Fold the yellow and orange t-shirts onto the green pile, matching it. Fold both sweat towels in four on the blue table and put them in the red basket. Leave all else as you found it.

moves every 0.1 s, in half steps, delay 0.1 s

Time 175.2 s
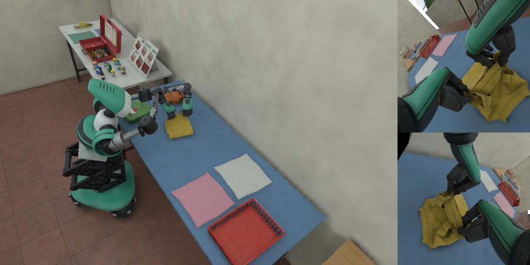C544 R469819616499600500590501456003t516533624i521551626m504553625r487548622l472549609e440775542 L496820622500600500497500600001t516469624i521452625m504454625r487453622l473451609e419791641

B502481500
B504466500
B505458500
B505462500
B503476500
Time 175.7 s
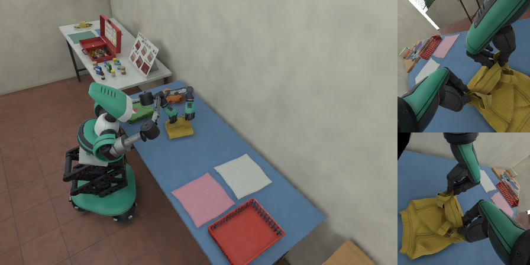C544 R476819599499600501590501456003t516533624i521551626m504553625r487548622l472549609e445775528 L502820605500600500497500600001t516469624i521452625m504454625r487453622l473451609e425791627

hold
hold
hold
hold
hold
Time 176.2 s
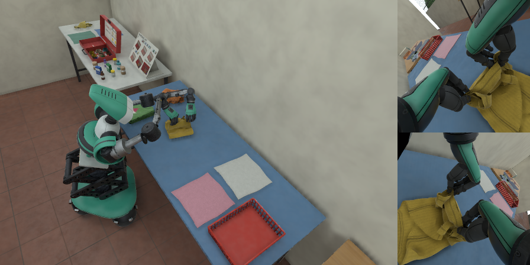C544 R476819600499600500590501456003t516533624i521551626m504553625r487548622l472549609e446775526 L502820606500600500497500600001t516469624i521452625m504454625r487453622l473451609e425791625

hold
hold
hold
hold
R495500511e490490514 L495500511e498520541
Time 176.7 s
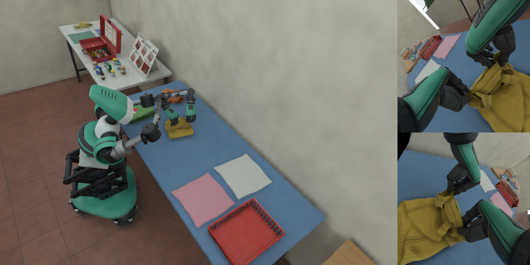C544 R476819600499600500590501456003t516533624i521551626m504553625r487548622l472549609e446775526 L502820606500600500497500600001t516469624i521452625m504454625r487453622l473451609e426791625

R491502527e483484526 L489502524e493530564
R486504538e482488537 L486506538500498500500
R486504538e489502534 L486504536
R487508534e495514536 L485508533
R487512534501500498500e495516536 L487512532
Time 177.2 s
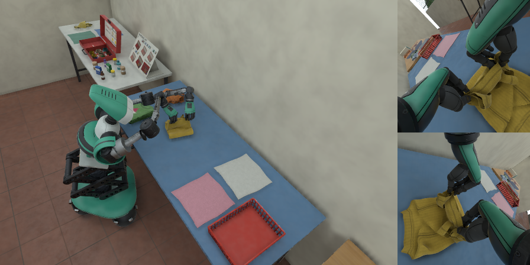C544 R473820608499600500590501456003t516533624i521551626m504553625r487548622l472549609e443774534 L499821613500600500496500600001t516469624i521452625m504454625r487453622l473451609e424798639

R486516536 L487514534500498500500
R486516536 L487514534
R487520534 L487518532500498500500
R490522530 L490522528
R491526527 L491526525
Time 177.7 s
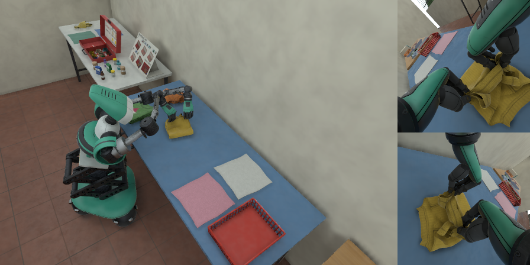C544 R470825617500600500590500456003t516533624i521551626m504553625r487548622l472549609e441778543 L497825621500600500494500600001t516469624i521452625m504454625r487453622l473451609e420803648

R491530525 L492528523499498502500
R491532520e501526521 L493530519
R493532517e506532516 L493532517500498500500
R494532515e507538514 L494532513
R496530514 L495530511
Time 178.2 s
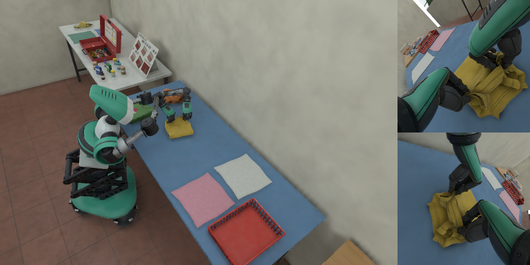C544 R468834622500600500590500456003t516533624i521551626m504553625r487548622l472549609e441785548 L495834626500600500493500600001t516469624i521452625m504454625r487453622l473451609e418809653

R496516507 L497514505
L497508503
hold
hold
R500500500
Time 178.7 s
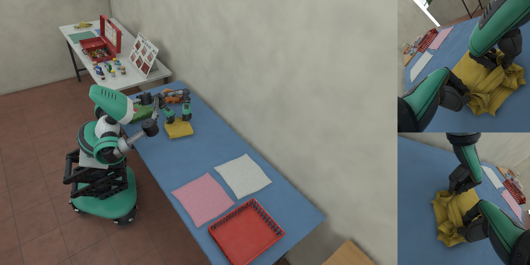C544 R468836623500600500590500456003t516533624i521551626m504553625r487548622l472549609e441786549 L495836627500600500493500600001t516469624i521452625m504454625r487453622l473451609e417810654

hold
L499498498
R501500498
hold
R501498498
hold
R500498500
Rt505541479i497475487m501488494 L501498498
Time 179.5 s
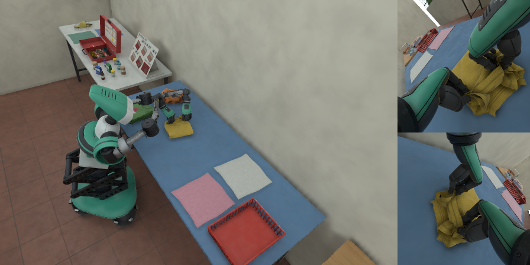C544 R468836622500600500590500456003t516533624i521551626m504553625r487548622l472549609e441786549 L495836627500600500493500600001t516469624i521452625m504454625r487453622l473451609e417810654

R501496498t503532485i498483492m500494496r500504500l499505501 L501496498t503468487i498514493m501503497r500495501l498496501
R501490498t501511495i500504499m500506499r499514501l498514501 L503492497t500488496i500495500m500488501r500489501l498488501
R501486496t499493500i500516500m500512500r499519501l500522501 L503488497t499505500i500481500m500480500r500481501l499481500
R499486498t499488501i499517500m500514500r501512500l501516500 L501486496t499510501i499482501r500482499l501483499
R499486496t499485501i499516498m500512500r501508499l501507499 L499484498t500513502i499483499m500486500
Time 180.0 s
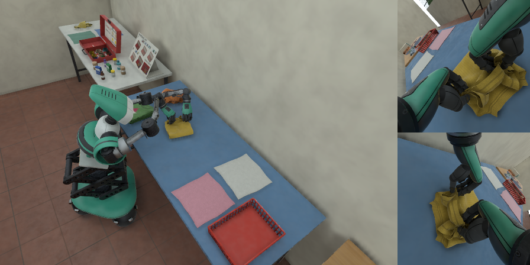C544 R468833622500600500590500456026t515527624i521568626m504567625r487565622l472570610e441786548 L495834626500600500493500600025t515473624i521433626m504435625r487433622l472431610e418809653

R501484498t500493500i500506499m500506500r501506499l501503499 L499484498t500506500i500493499m500493500r500494499l501495499
R501484496t500499500i500501500m500501500 L501484496t500501500i500499499m500497500
R502484494i500498501r500502500 L502484494
R502484492 L502484492
R502484492 L502484492
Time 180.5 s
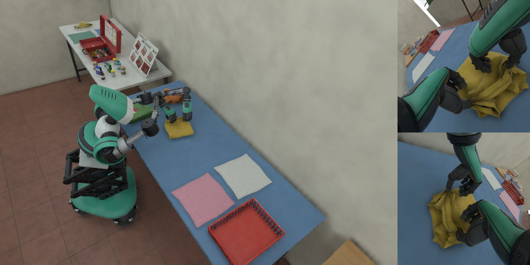C544 R469830621500600500590500456032t515523624i521570626m504570625r488570622l473572609e441784547 L496830625500600500493500600032t515477624i521430625m504430625r487429621l472428609e419807652

R502484494 L502482492
R502484492 L502482492
R502484492 L502484492
R503486490 L502486492
R502488492 L502488492
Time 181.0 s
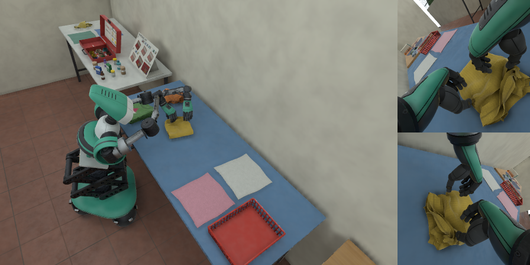C544 R470826619500600500590500456031t515523624i521570626m504570625r488570622l473572609e442782545 L496826623500600500493500600032t515476624i521430625m504430625r487429621l472428609e420804649

R502488492 L500488492
R500488492 L501488490
R500490492 L503488490
R502494494
hold
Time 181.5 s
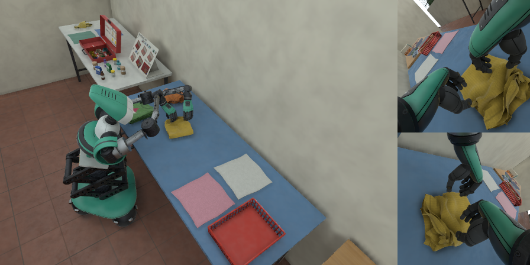C544 R470824617500600500590500456031t515523624i521570626m504570625r488570622l473572609e442781543 L497824621500600500493500600032t515476624i521430625m504430625r487429621l472428609e421802647

R500498500
hold
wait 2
R499508498500502500500 L501508496500498500500
R499518496500506500500 L502516494500496500500
R500524494500508500500 L502522494500496500500
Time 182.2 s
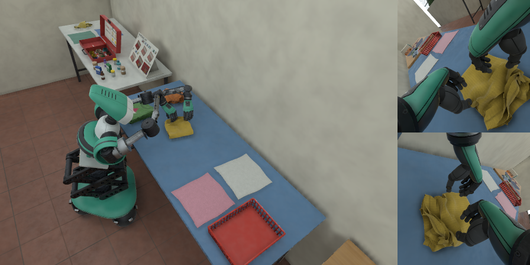C544 R470825617500600500589500455031t515523624i521570626m504570625r488570622l473572609e443782543 L497825621500600500492500600032t515476624i521430625m504430625r487429621l472428609e421804648

R502524494500510500500 L502524494500496500500
R500526494500510500500 L502526492500494500500
R500528494500512500500e501508504 L503528490502494501500
R500530494500512500500 L503528490501494498500
R499528496500512500500 L502530492500494500500
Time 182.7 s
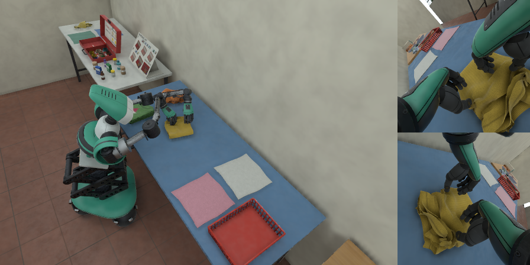C544 R470833615500600500584500446031t515523624i521570626m504570625r488570622l473572609e443785544 L498832619500600500487500599032t515476624i521430625m504430625r487429621l472428609e420808650

R499528496500510500500 L502528492500494500500
R499526496500508500500 L503526490500496500500
R500524494500508500500 L502522492501496498500
R500520494500508500500 L502520494500496500500
R501512498 L501512498
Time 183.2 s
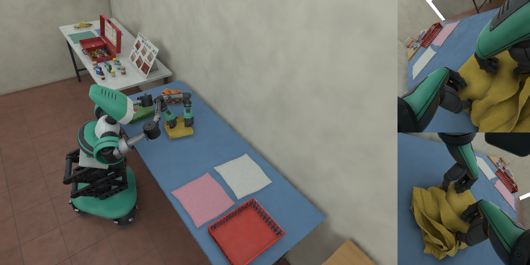C544 R470839614500600500580500440031t515523624i521570626m504570625r488570622l473572609e444789545 L498838617500600501483499599032t515476624i521430625m504430625r487429621l472428609e419813651

R500504500 L501506498
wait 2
L500500500
hold
L500500500
R500502500 L500502500
Rm500500501
Ri500500499 Lm500500501
hold
Rm500501500 L500502500i501500501
hold
